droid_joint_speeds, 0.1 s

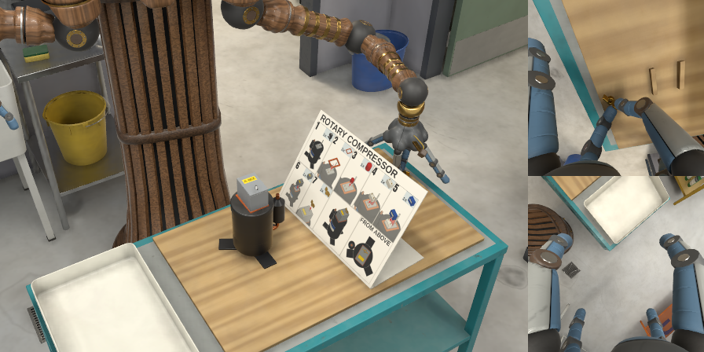R joints 93 101 -63 112 112 -94 94, 532 -512 444, 25 13 -96, 37 -93 -3, 195, tips 0 -110 179, 109 0 179, 0 109 179, -109 0 179. L joints 103 66 -90 110 -113 99 -38, 445 642 35, 0 0 -100, 71 -70 0, 1, tips 0 10 179, 142 0 161, 0 -11 180, -146 0 157. Torso joints 339. Base. Camera 1860 -166 1359, -73 19 -65, 26 97 -1

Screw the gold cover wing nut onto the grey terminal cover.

[0.00, 0.00, 0.00, 0.00, 0.00, 0.00, 0.00, 0.00, 0.000, 0.000, 0.000, 0.000, 0.000, 0.000, 0.000, 0.000, 0.000, 0.000, 0.000, 0.000, 0.00, 0.00, 0.00, 0.00, 0.00, 0.00, 0.00, 1.00, 0.000, 0.011, -0.026, 0.000, 0.000, 0.000, 0.000, -0.011, -0.026, 0.015, 0.000, 0.007, 0.000, 0.000, 0.000, 0.00]
